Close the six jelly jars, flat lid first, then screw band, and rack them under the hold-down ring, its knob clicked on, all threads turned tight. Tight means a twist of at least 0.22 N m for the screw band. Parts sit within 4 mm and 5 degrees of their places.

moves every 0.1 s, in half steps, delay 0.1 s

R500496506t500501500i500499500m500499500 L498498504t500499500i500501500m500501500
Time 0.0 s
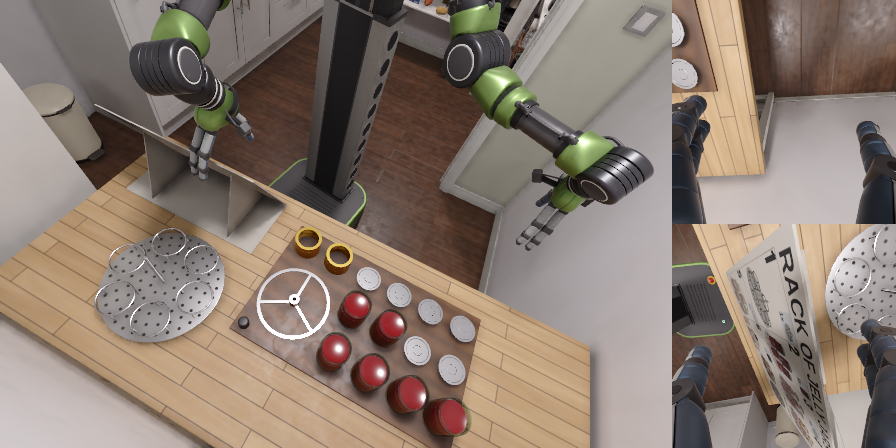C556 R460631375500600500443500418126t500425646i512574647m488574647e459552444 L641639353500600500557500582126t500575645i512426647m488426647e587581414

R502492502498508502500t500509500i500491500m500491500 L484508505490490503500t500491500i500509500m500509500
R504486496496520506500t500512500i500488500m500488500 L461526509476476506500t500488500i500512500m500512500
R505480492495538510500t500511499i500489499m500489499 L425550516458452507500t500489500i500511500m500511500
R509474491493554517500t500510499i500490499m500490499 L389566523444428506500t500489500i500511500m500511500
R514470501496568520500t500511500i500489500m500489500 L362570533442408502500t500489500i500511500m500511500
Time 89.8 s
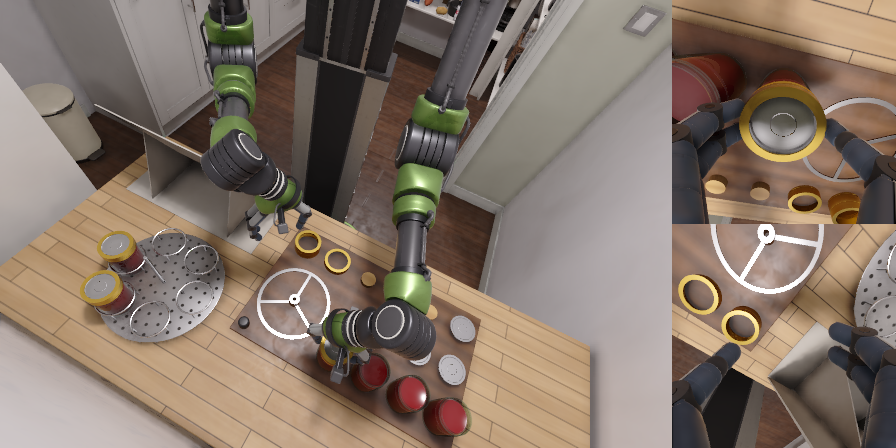C556 R491653343500600500404500472077t500452646i512547646m488547647e459607423 L527672286500600499413501549065t500541645i512459646m488460646e559601360

L499502504502582499500
L501502504502554499500
hold
hold
hold
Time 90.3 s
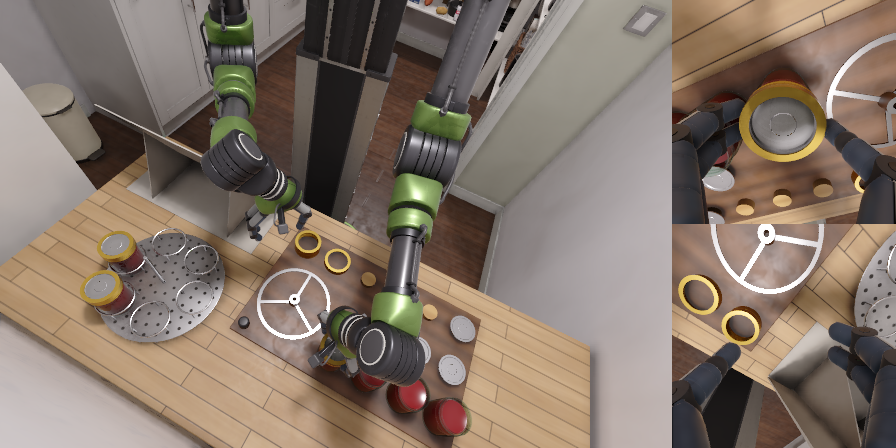C556 R491653343500600500404500472077t500452646i512547646m488547647e459607423 L527672286500600500443500582065t500541645i512459646m488459646e556598354

hold
L500486506500482500500
L503474513500460500500
L509472529500432500500
L515478545500414500500
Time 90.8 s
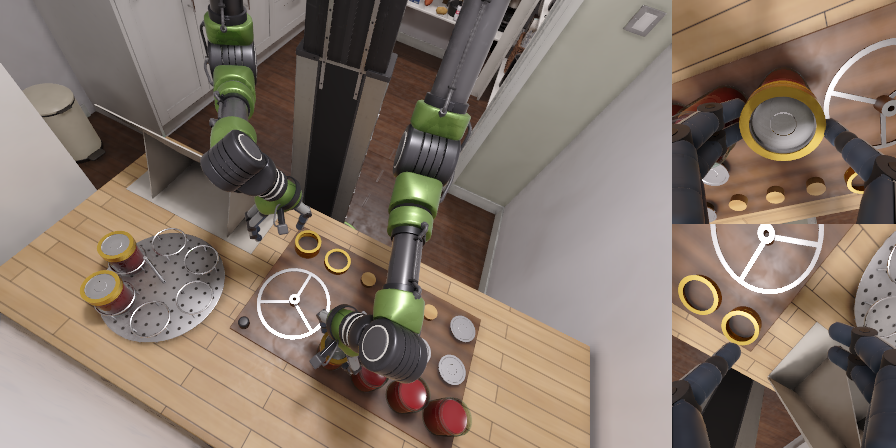C556 R491653343500600500404500472077t500452646i512547646m488547647e459607423 L527670288501600500425501567065t500541645i512459647m488459646e558600358

L521488561499398502500
L521490570499390502500
L522492572499386502500
L522494572500384500500
L522496572500384500500
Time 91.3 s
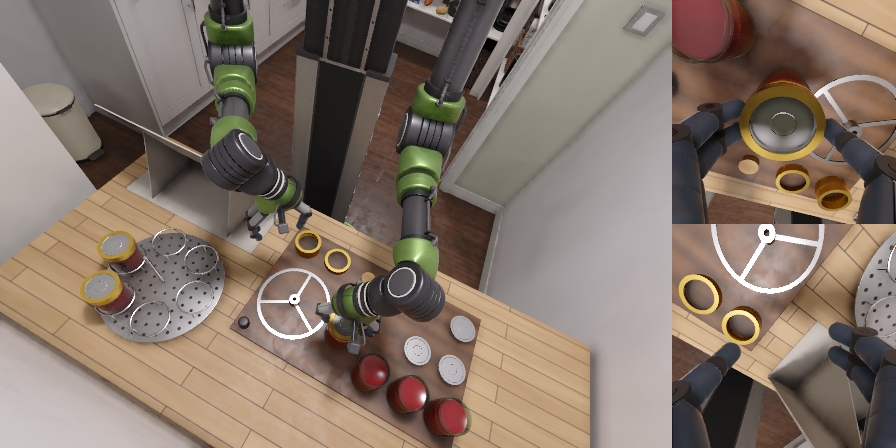C556 R491653343500600500404500472077t500452646i512547646m488547647e459607423 L532669302500600500400501494065t500541645i512459647m488459646e564607384

L522498572498382499500
L522498572498382501500
L521498570498386501500
L519502563498398501500
L515506552498414501500
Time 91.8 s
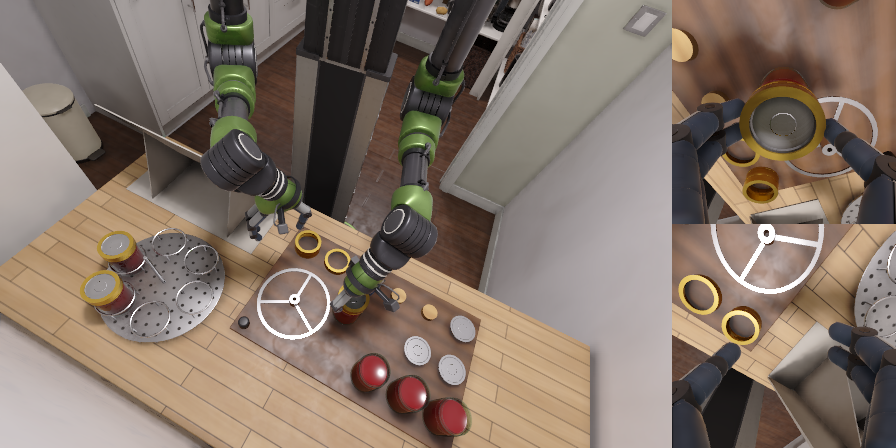C556 R491653343500600500404500472077t500452646i512547646m488547647e459607423 L536669314500600500430501429065t500541645i512459647m488459646e570605410

L509516536498440501500
L505520522
L503518513501510498500
L502510509501552498500
L500504506501588498500
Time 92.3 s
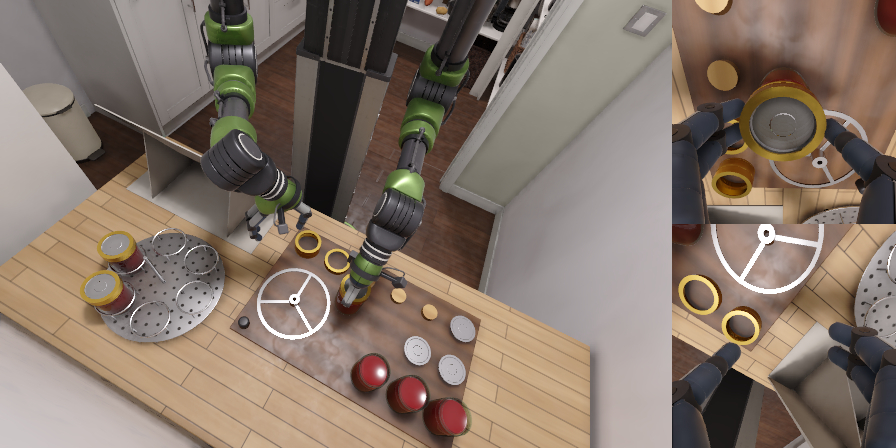C556 R491653343500600500404500472077t500452646i512547646m488547647e459607423 L538672319500600500443500418065t500541645i512459646m488459646e573604415

L501504504500610500500
L499502502500622500500
L499502502501626502500
L499502502501628502500
L499502502501628502500
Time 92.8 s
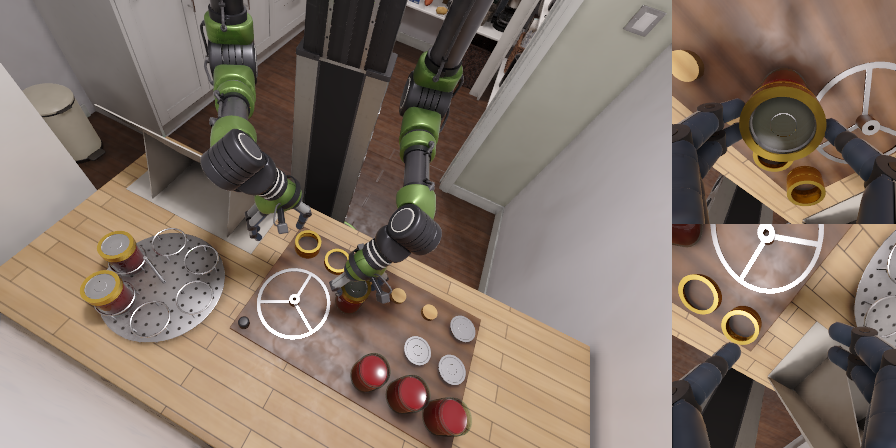C556 R491653343500600500404500472077t500452646i512547646m488547647e459607423 L538673319501600500401501486065t500541645i512459646m488459646e568606407

L499502502502628501500
L499502502502624501500
L499502502502612501500
L499502502502592501500
L499502502502560501500
